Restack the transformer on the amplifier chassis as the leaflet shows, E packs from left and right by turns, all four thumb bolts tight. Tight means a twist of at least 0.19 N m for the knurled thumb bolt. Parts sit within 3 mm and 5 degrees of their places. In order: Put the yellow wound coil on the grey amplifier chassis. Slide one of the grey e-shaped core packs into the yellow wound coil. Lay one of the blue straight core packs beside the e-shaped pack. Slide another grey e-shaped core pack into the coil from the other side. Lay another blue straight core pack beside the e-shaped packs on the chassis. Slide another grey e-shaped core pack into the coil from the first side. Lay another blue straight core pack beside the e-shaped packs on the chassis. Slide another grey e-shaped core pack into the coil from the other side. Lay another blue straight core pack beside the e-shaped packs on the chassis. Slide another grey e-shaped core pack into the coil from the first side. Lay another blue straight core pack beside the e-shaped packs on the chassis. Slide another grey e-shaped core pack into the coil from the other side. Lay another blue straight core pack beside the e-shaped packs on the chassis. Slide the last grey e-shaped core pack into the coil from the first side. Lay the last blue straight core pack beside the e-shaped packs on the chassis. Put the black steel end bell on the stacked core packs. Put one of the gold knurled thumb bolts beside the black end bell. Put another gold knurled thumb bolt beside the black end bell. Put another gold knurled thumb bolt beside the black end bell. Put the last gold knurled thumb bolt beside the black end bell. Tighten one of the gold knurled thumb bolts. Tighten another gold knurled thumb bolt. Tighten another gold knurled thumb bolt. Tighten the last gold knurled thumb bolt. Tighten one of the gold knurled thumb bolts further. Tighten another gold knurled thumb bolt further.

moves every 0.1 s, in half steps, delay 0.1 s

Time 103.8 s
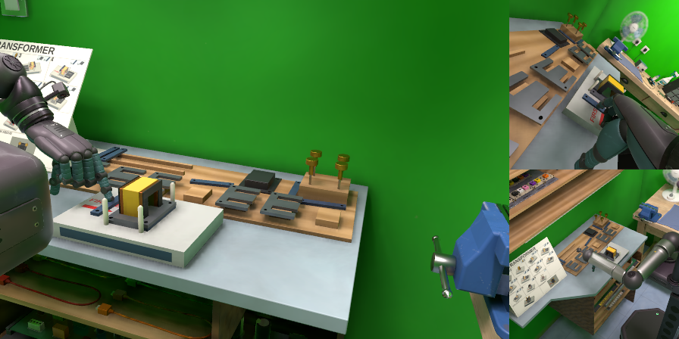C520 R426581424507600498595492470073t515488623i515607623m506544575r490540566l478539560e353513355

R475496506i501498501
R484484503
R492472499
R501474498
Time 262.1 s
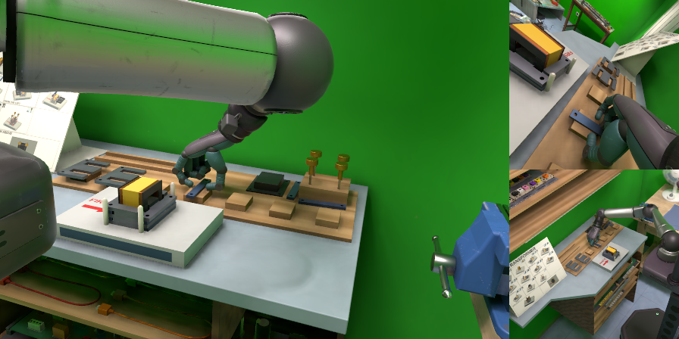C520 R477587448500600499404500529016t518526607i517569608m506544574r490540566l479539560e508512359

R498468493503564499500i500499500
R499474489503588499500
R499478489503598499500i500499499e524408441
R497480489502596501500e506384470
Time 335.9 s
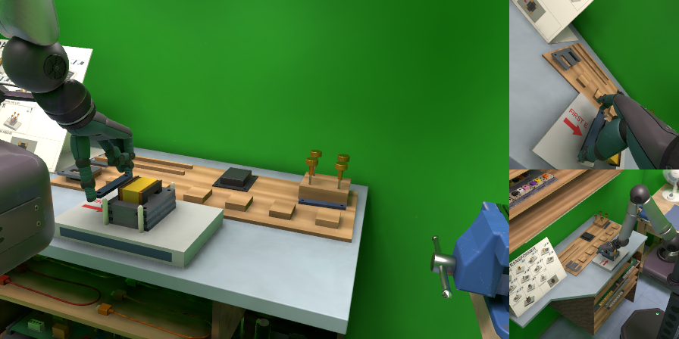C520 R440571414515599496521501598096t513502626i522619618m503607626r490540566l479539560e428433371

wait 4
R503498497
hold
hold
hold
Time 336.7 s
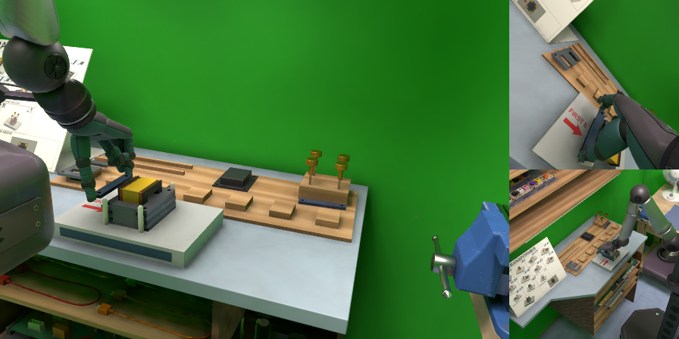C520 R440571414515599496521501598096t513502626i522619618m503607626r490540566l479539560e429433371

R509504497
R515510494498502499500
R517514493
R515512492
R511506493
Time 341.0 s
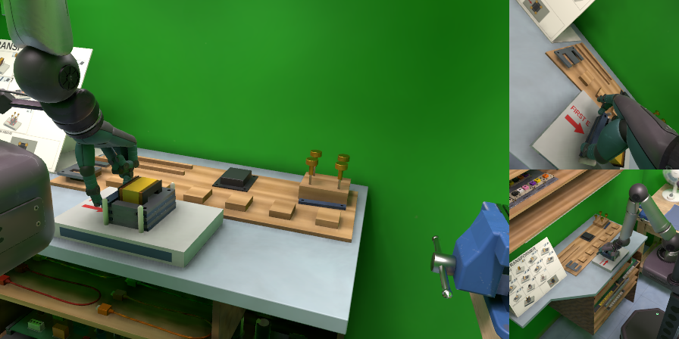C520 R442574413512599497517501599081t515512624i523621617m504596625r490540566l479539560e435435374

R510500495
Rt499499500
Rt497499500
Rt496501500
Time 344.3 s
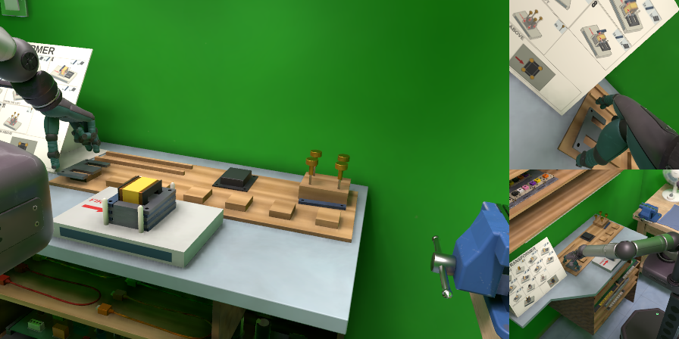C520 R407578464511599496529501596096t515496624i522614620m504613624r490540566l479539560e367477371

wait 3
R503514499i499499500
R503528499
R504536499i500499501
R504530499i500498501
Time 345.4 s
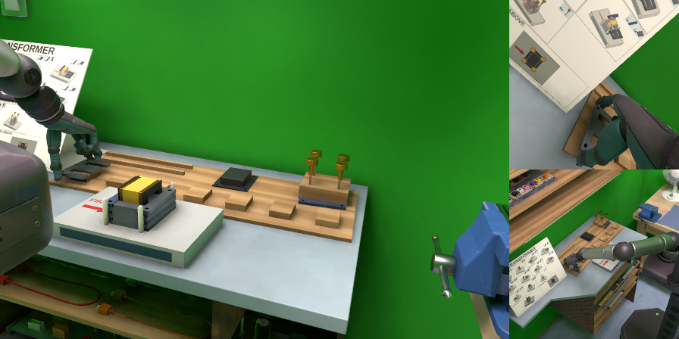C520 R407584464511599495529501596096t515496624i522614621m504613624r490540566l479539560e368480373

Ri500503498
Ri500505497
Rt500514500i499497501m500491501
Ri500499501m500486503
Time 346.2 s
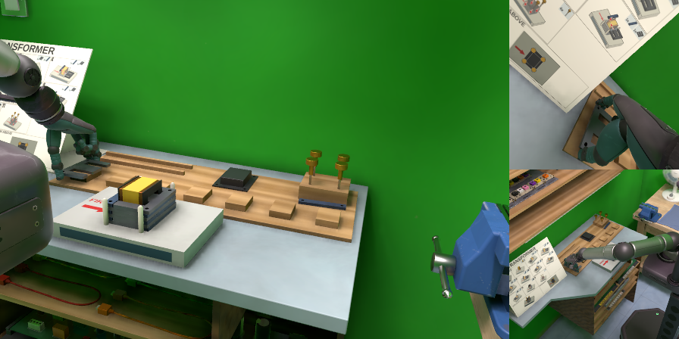C520 R407584464511599496529501596092t515503624i522612622m503608625r490540566l479539560e368480373

Rt496518501i501495502
Rt497515502
Rt499514502
hold
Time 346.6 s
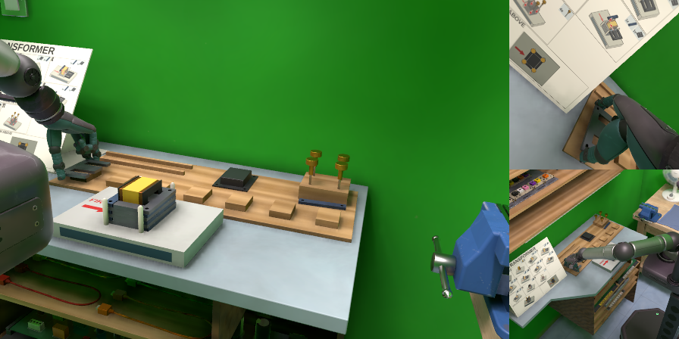C520 R407584464511599496528501596093t511501625i523610623m504608626r490540566l479539560e368480373

hold
R502482494
R504460493
R510430482
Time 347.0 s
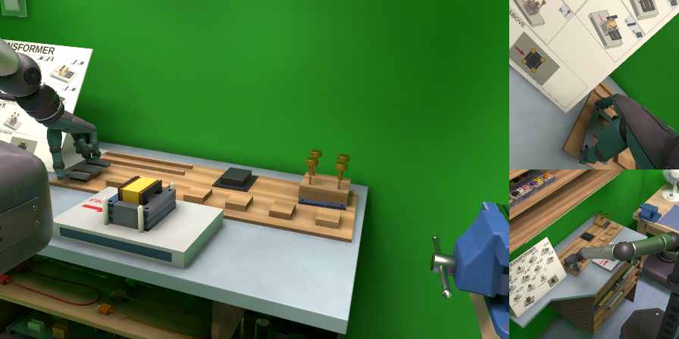C520 R407583464511599495529501596093t511500625i523609623m504607626r490540566l479539560e368480373

R518412466500502500500e496438463
R535412434e505414453
R551426405e526392454
R563454382e564370467
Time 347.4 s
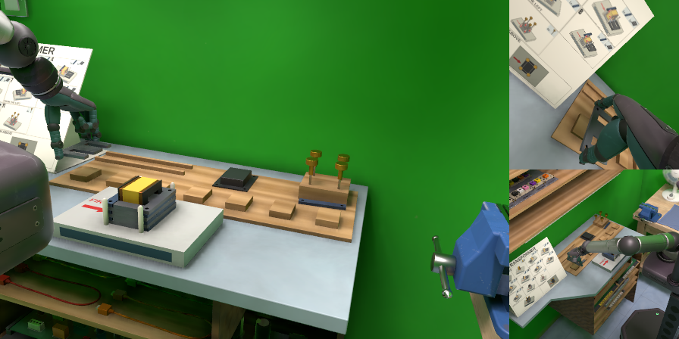C520 R411569457511599496529501596093t511500625i523609623m504606626r490540566l479539560e368468367

R569480369498502499500e616356488
R572496366e665360505
R569498371e679384507
R560502383e651422502
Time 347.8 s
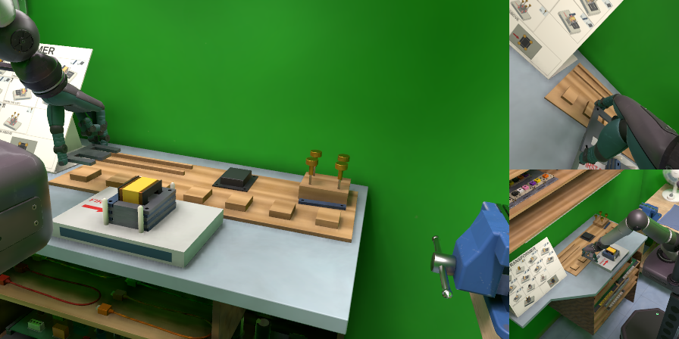C520 R423565434511599495531501595093t511500625i523609623m504606626r490540566l479539560e388443364

R549508398500500500500e611458503
R532520431e569488515
R517528461e537508527
R508524484e515514524
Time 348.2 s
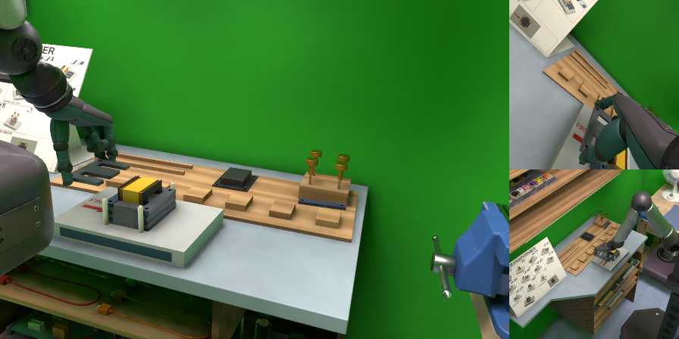C520 R431568418511599495531501595093t511500625i523609623m504606626r490540566l479539560e411432366

Re506510513
hold
R501498496
hold
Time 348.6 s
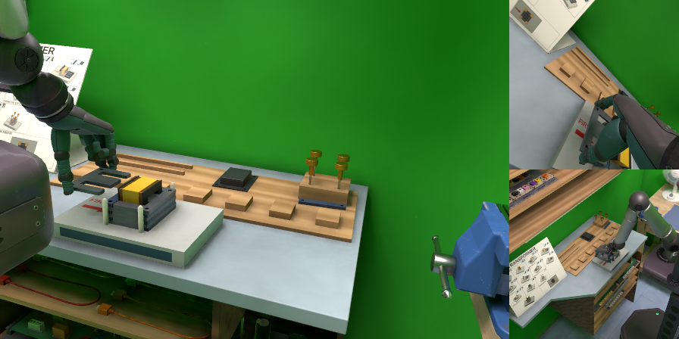C520 R431570417511599495531501595093t511500625i523609623m504606626r490540566l479539560e413434369

hold
R503500499501502498500
R505504497501504496500
R507506498499506496500
R509506497
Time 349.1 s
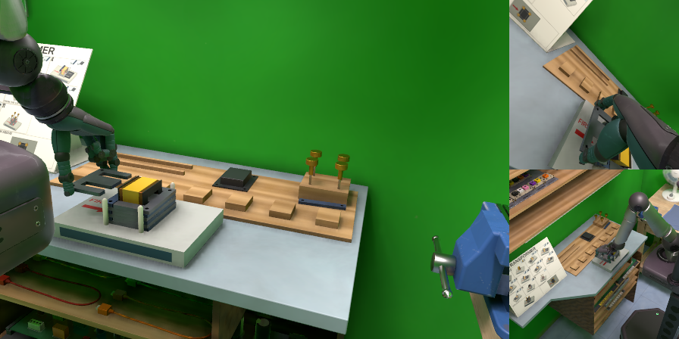C520 R432571417512599495532501595093t511500625i523609623m504606626r490540566l479539560e412434369

R511504497499504497500
R515502494
R515500494
R513500492
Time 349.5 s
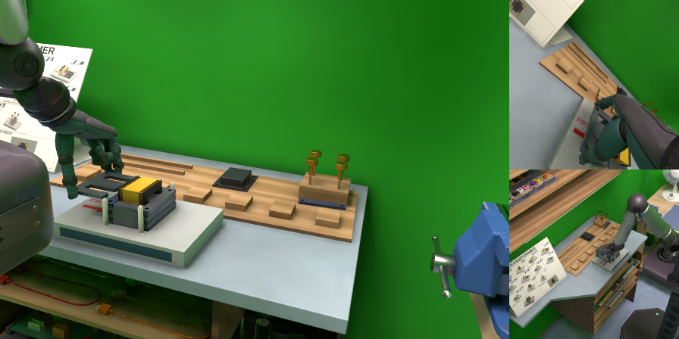C520 R434572417513599494534501594093t511500625i523609623m504606626r490540566l479539560e411435370

R513502494
R513504494
R515504494
R515500492
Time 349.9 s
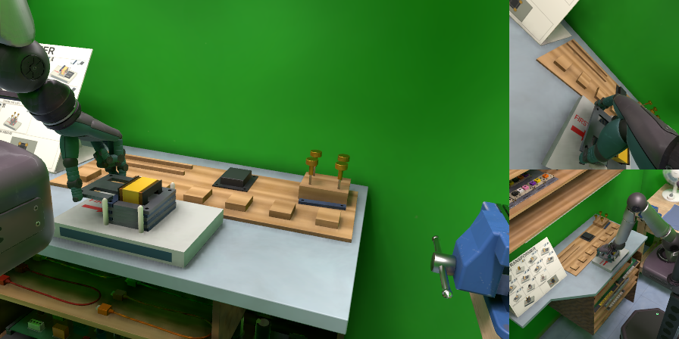C520 R436573416513599494534501594093t511500625i523609623m504606626r490540566l479539560e413436371

R515498492
R513498492
R513498494
R513498494
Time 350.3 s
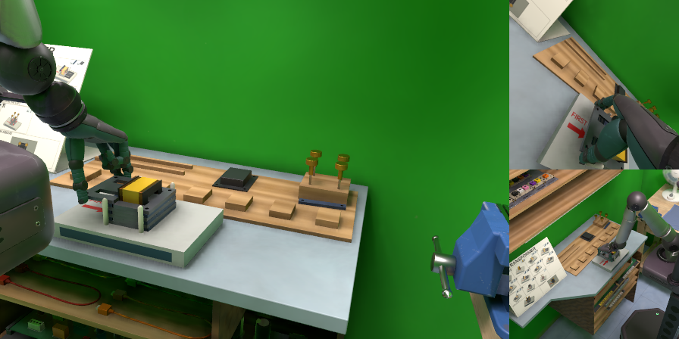C520 R438573415513599494534501594093t511500625i523609623m504606626r490540566l479539560e416436372

R515498494501500498500
R515498492
R515498494
R513498494499500497500
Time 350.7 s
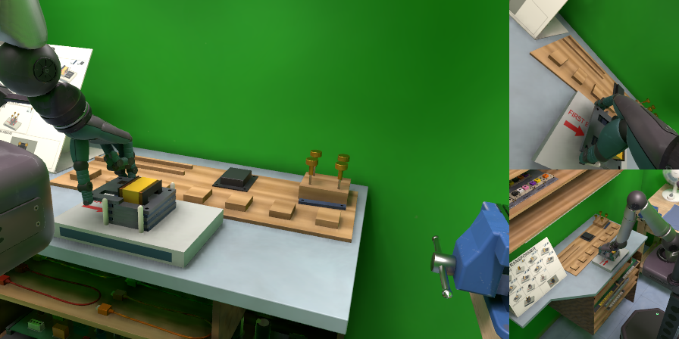C520 R440573414514599494534501594093t511500625i523609623m504606626r490540566l479539560e417436372

R512498496
hold
hold
R501498496
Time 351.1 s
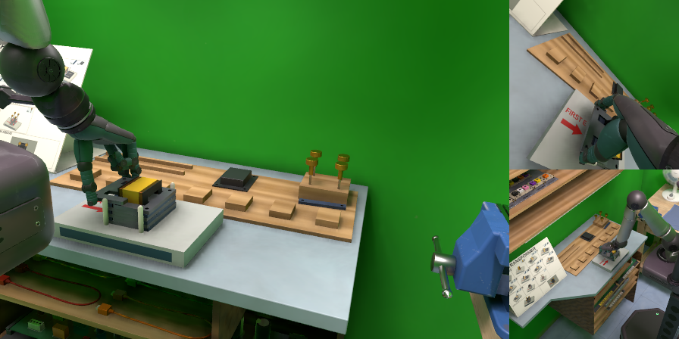C520 R442573414515599493534501594093t511500625i523609623m504606626r490540566l479539560e418436373

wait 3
Rt504494499i501507496m500506499
Rt507489498i501506497m500509498
Rt509486497i502505497m500511497
Rt504492499i501505498m500506499
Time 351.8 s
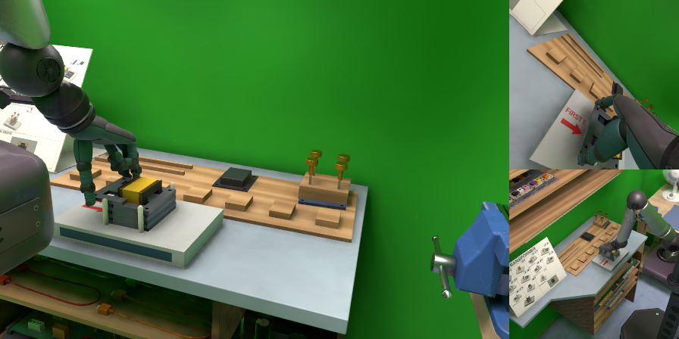C520 R442573414515599493534501594096t514496625i523611622m504611625r490540566l479539560e418436373

Rt498502500i501506497m500499500
Rt496504501i500506497m500496501
Rt497502501i499506497
Rt499499500
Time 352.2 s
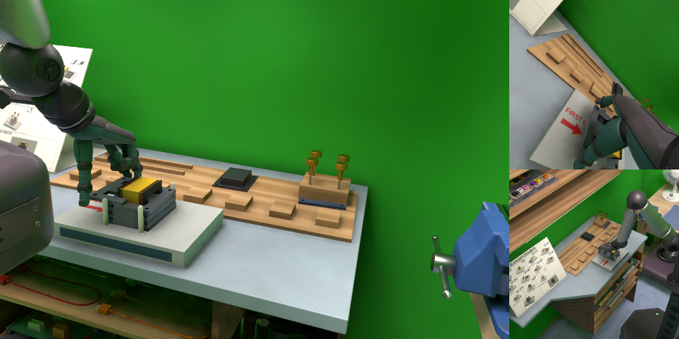C520 R442573414515599493534501594096t516490623i524614621m504614624r490540566l479539560e418436373

Ri499505497
Rt500498499
hold
hold
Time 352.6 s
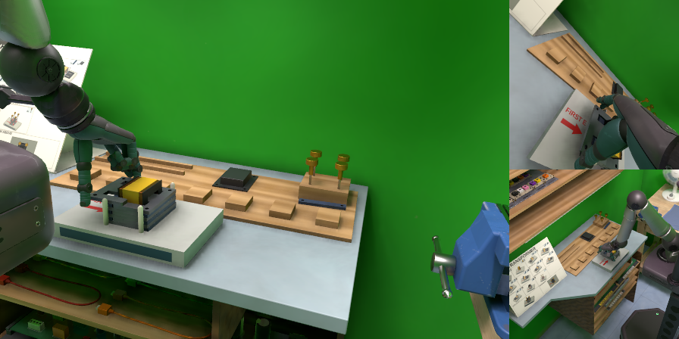C520 R442573414515599493534501594096t515489623i523618619m504613625r490540566l479539560e418436373

hold
R482500504t499499500
R463500509502496501500
R461496508503482505500
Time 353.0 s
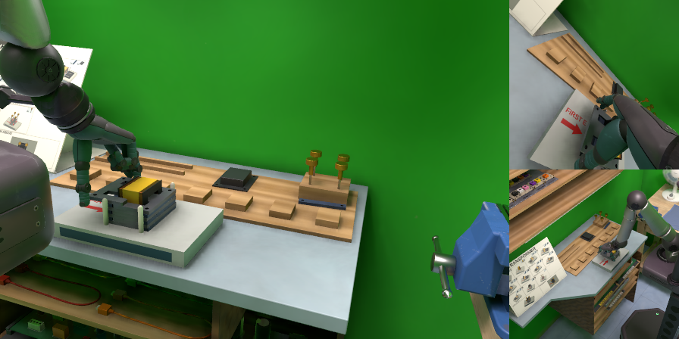C520 R441573414515599493534501594096t515488623i522617619m504613625r490540566l479539560e417436372

R476492502504468508500
R492492499502470507500
hold
hold
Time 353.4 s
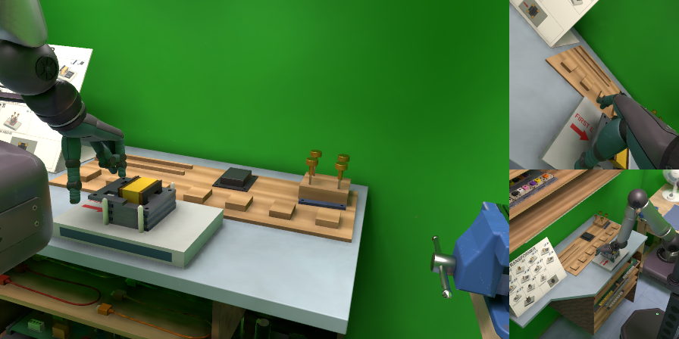C520 R436572416513599497520501598096t515488623i522617619m504613625r490540566l479539560e422435372

R499498497
hold
Rt500506502m500492501
Rt499513502m500487502
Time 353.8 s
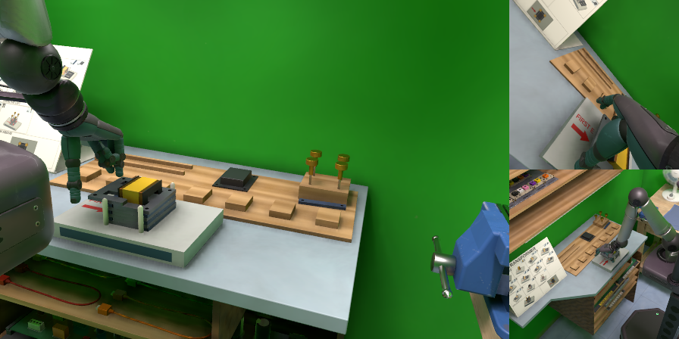C520 R436572416513599497518501598096t515488623i522617619m504613625r490540566l479539560e423434372

Rm500487502
Rt499511500m500490500
Rt501512499m500494499
Rm500496499
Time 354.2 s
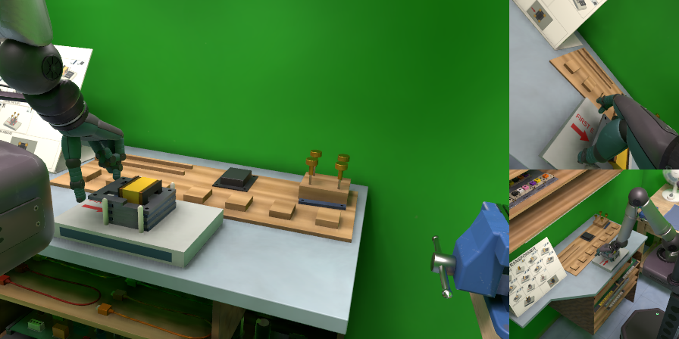C520 R436572416512599497518501598092t514501625i522617619m504599626r490540566l479539560e423434372

hold
hold
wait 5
R508498496
R513498494
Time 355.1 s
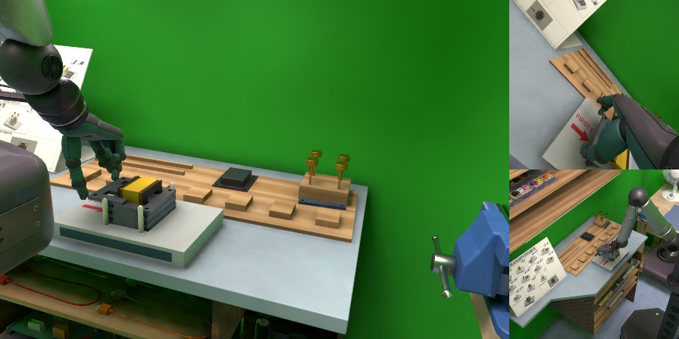C520 R436572416512599497518501598081t515511624i523618619m504595625r490540566l479539560e423434372

R520498492
R520498492
R522500492499502502500
R522500491
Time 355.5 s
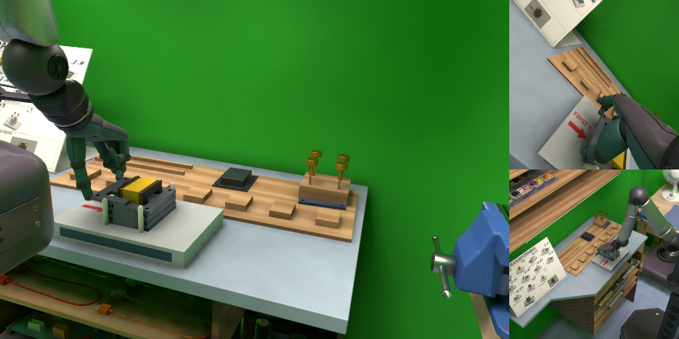C520 R438572415512599497518501598081t515511624i523618619m504595625r490540566l479539560e426434372

R522500491
R520498492
R517498493
R513498494
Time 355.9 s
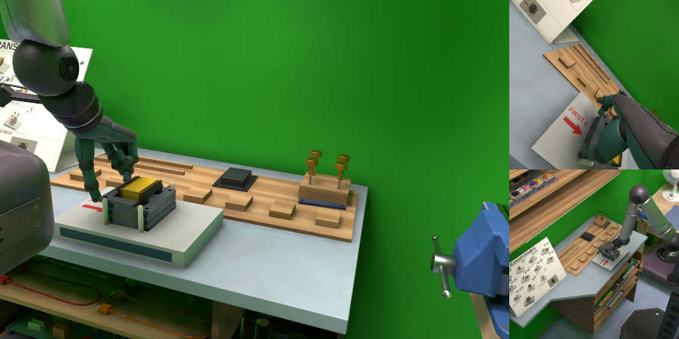C520 R442572414512599496519501598081t515511624i523618619m504595625r490540566l479539560e429434372

hold
hold
hold
R494488500
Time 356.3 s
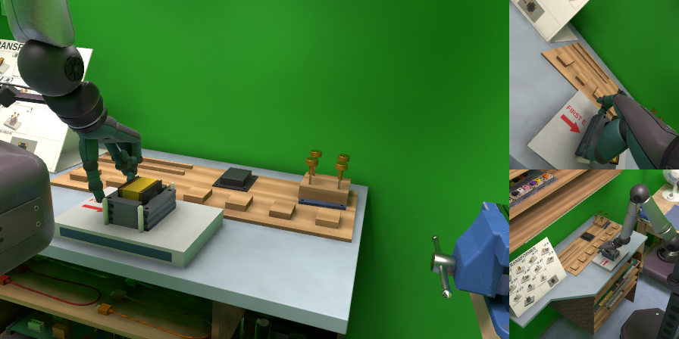C520 R443572413512599496519501598081t515511624i523618619m504595625r490540566l479539560e431434372

R484476503
R484464503
R492462499
R501472498
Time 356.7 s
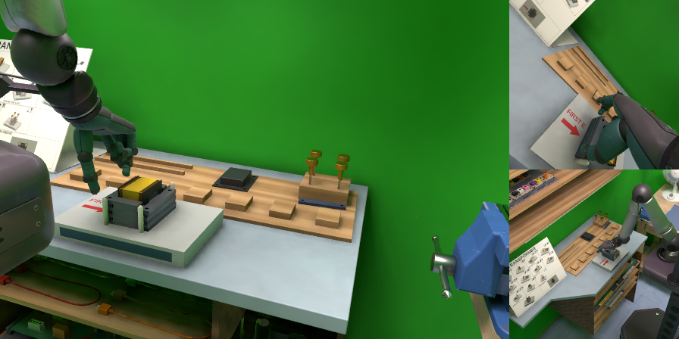C520 R441568414512599496519501598081t515511624i523618619m504595625r490540566l479539560e428431369

hold
hold
R501498498
hold
hold
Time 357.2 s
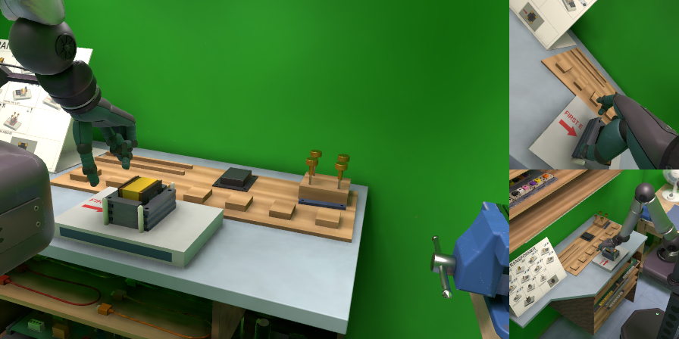C520 R441566414512599496519502598081t515511624i523618618m504595625r490540566l479539560e427429365

Rt500498501i499500500m500494499
Rt499491501i496495502m500473491
Rt500483500i494490504m501458474
Rt500481498i494489504m502459460
Rt500486498m502476460
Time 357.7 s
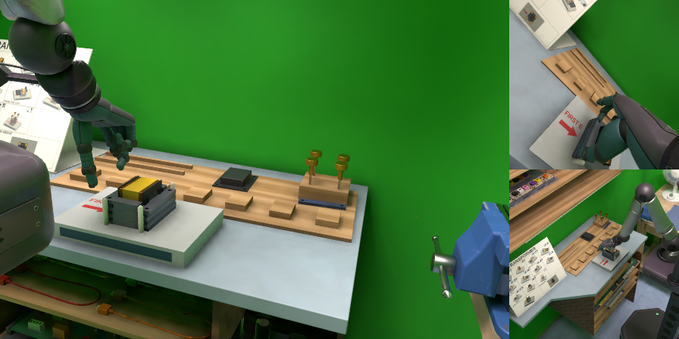C520 R441565414512599496519502598073t515502625i519611622m504568616r490540566l479539560e427429365

hold
hold
Rm500499496
R503496497
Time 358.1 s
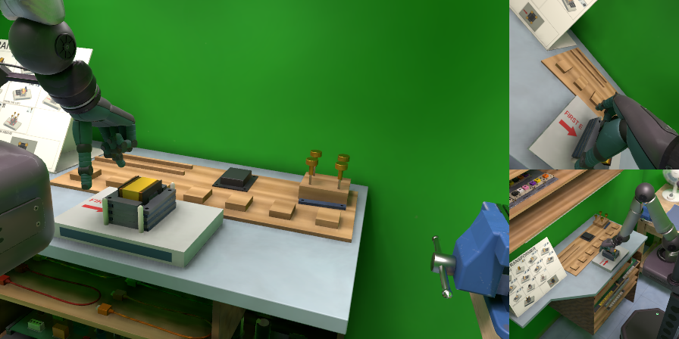C520 R441566414512599496519502598070t515488623i515602625m506544576r490540566l479539560e427429365

R513482500502506501500
R530468506502514501500
R566470516504530501500
R601482526503546503500
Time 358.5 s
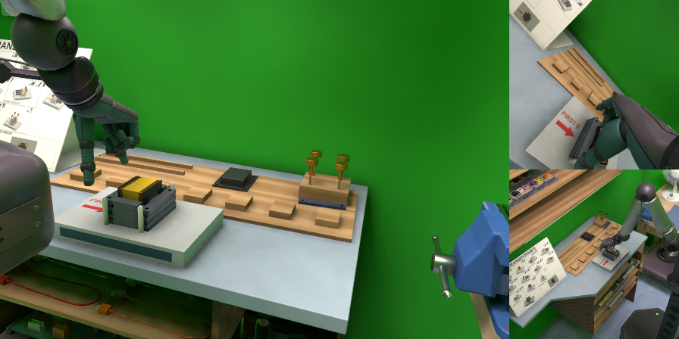C520 R443563415511599496522501598070t515488623i515602625m506543574r490540566l479539560e427427363

R632494534503560503500
R647498539506566502500
R651500540506568502500
R654500539506570502500
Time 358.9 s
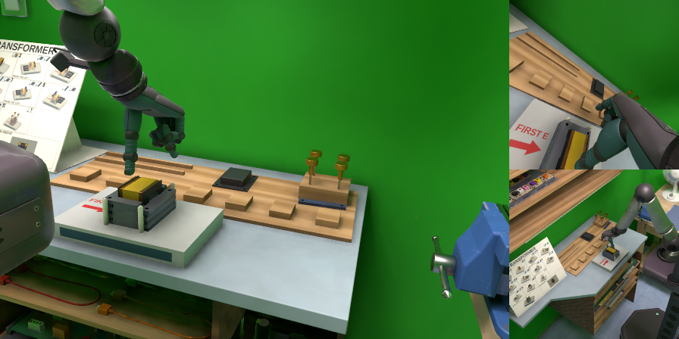C520 R464561420508600495552500585070t515488623i515602625m506543574r490540566l479539560e426430366

R653500541506570502500
R652498543506570500500
R652496545506570500500
R652494545506568500500
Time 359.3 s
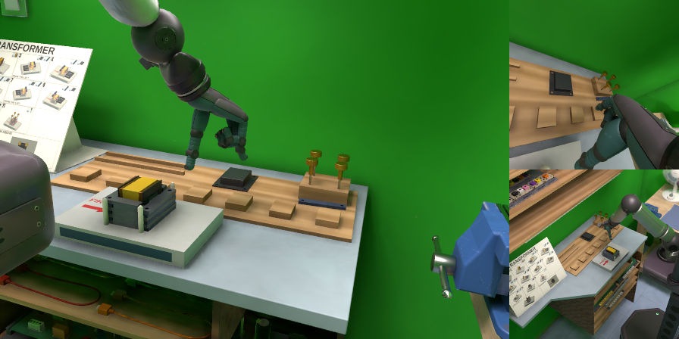C520 R491562428504600495584499555070t515488623i515602625m506543574r490540566l479539560e415446382

R652496543506568500500
R654502539506570500500
R648520537506568500500
R637542533504564501500
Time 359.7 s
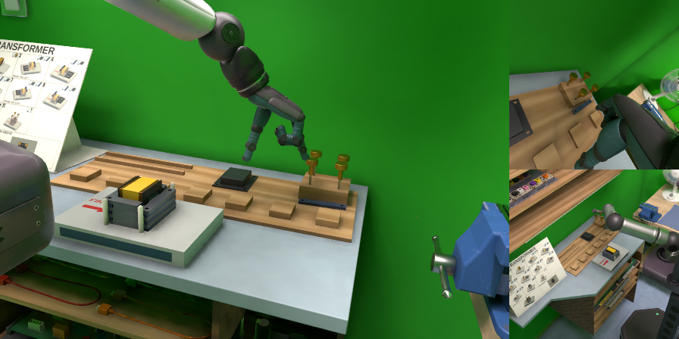C520 R518561436502600498599499515070t515488623i515602625m506543574r490540566l479539560e414477399

R604572524504548501500
R571588515504534501500
R535582508
R516562503503508499500e526552498
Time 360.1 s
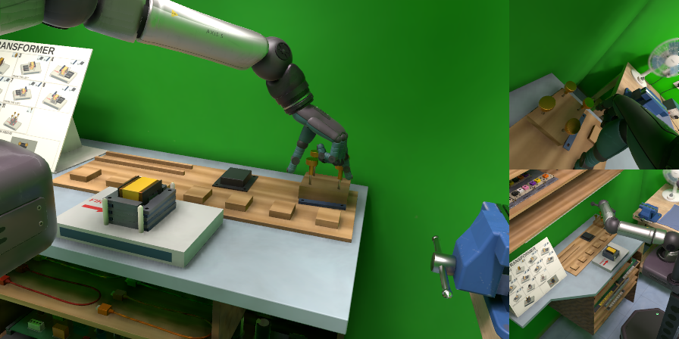C520 R538572442500600499598500483070t515488623i515602625m506543574r490540566l479539560e434498404

R504534499e509532499
Re503516499
hold
R498500499
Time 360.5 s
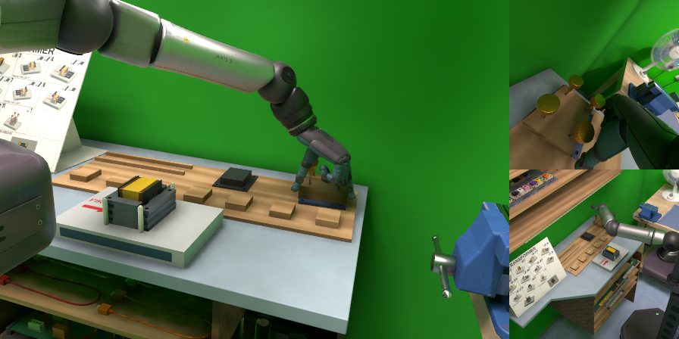C520 R540580442501600500598499479070t515488623i515602625m506543574r490540566l479539560e437505404

hold
hold
hold
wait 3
R499498497
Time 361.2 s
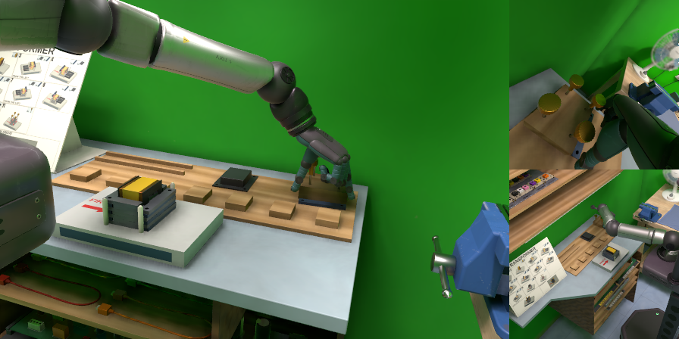C520 R540581442501600500598499479070t515488623i515602625m506543574r490540566l479539560e437505404

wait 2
R501512498
R500524500
R501530498
R501524498
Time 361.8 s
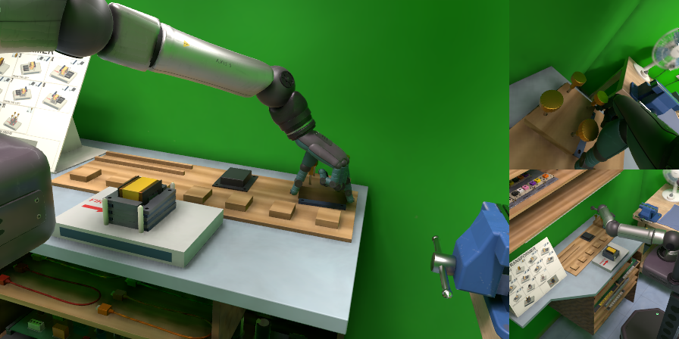C520 R540583443501600500598499479070t515488623i515602625m506543574r490540566l479539560e437506404

R501514498
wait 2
Ri500505498
Ri500506498
Rt500505501i500497500
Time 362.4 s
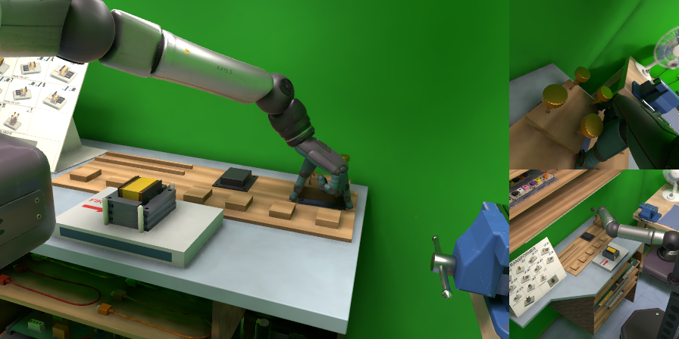C520 R540586443501600500598499479070t515488623i515602625m506543574r490540566l479539560e438508404

Rt500510501i500495500
Rt500508501i500494501
Rt500503501i500496501
Rt500505502i500492503m500500497r500500498l500500498
